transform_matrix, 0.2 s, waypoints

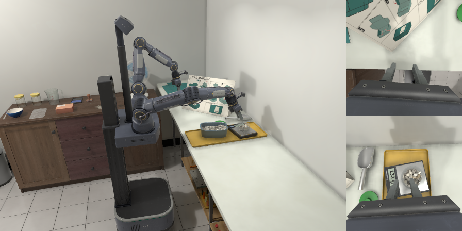R 733 -172 124, 46 6 -88, 12 -99 0, 30. L 389 280 183, 17 0 -98, 0 -100 0, 46. Base. Camera 47 -1743 935, 12 90 -43, 99 -16 -4
right matrix: 0.878 0.121 0.463 0.733 0.108 -0.993 0.055 -0.172 0.466 0.002 -0.885 0.124; gripper: 0.030
left matrix: 0.985 -0.003 0.173 0.389 -0.003 -1.000 0.000 0.280 0.173 0.000 -0.985 0.183; gripper: 0.046
base: 0.000 0.000 0.000

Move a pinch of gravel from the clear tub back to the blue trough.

right matrix: 0.903 0.142 0.406 0.732 0.130 -0.990 0.057 -0.201 0.410 0.001 -0.912 0.110
left matrix: 0.985 -0.002 0.173 0.389 -0.003 -1.000 0.000 0.280 0.173 -0.001 -0.985 0.183
